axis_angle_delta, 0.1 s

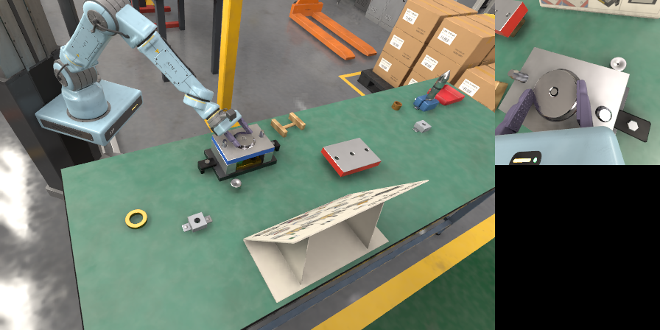R 727 -113 106, 81 -24 -54, -29 -96 -1, 69. Camera 855 -786 765, -8 66 -74, 96 26 13

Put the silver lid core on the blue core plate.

position: 0.0 0.1 -0.2; rotation: 0.77 -0.64 0.03 0.4; gripper: 5.7
